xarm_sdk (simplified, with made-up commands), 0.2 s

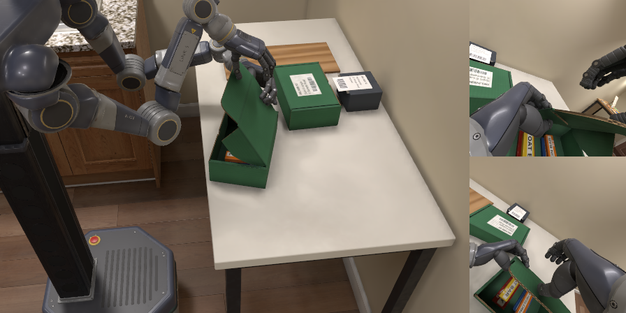R 543 27 265, 9 -1 -100, 99 -10 9, 55, tips 11 12 125, 21 81 125, 4 81 125, -12 82 121, -27 84 109. L 578 47 164, -7 -96 -27, -100 8 -4, 3, tips 6 -30 123, 20 -44 121, 4 -53 123, -12 -62 121, -28 -86 110. Base. Camera 374 -983 973, 8 70 -71, 99 -12 0
right.set_servo_cartesian([542.8, 27.4, 264.8, 174.8, 0.2, 84.2])
right.set_gripper_position(483)
right.move_thumb(11.2, 11.7, 124.6)
right.move_index(21.1, 81.2, 125.2)
right.move_middle(3.7, 81.3, 125.3)
right.move_ring(-12.4, 81.9, 121.3)
right.move_little(-27.3, 83.9, 109.1)
left.set_servo_cartesian([577.7, 47.3, 164.5, -171.2, -74.3, -103.2])
left.set_gripper_position(28)
left.move_thumb(6.3, -29.9, 123.3)
left.move_index(20.2, -43.6, 121.0)
left.move_middle(4.3, -52.6, 122.9)
left.move_ring(-11.8, -61.8, 120.9)
left.move_little(-27.9, -85.6, 109.7)
base.move(0.0, 0.0, 0.0)

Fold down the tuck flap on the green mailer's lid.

right.set_servo_cartesian([540.6, 51.4, 272.0, 169.8, -0.1, 83.5])
right.set_gripper_position(561)
right.move_thumb(15.9, 3.2, 124.3)
right.move_middle(3.7, 81.4, 125.3)
right.move_little(-27.7, 83.0, 109.5)
left.set_servo_cartesian([578.8, 47.0, 164.0, -169.5, -77.2, -104.8])
left.set_gripper_position(0)
left.move_thumb(23.5, -61.7, 110.3)
left.move_index(19.8, -39.1, 118.6)
left.move_middle(4.8, -43.5, 117.9)
left.move_ring(-11.8, -55.2, 117.9)
left.move_little(-27.8, -85.6, 109.7)
base.move(0.1, 0.1, 0.0)
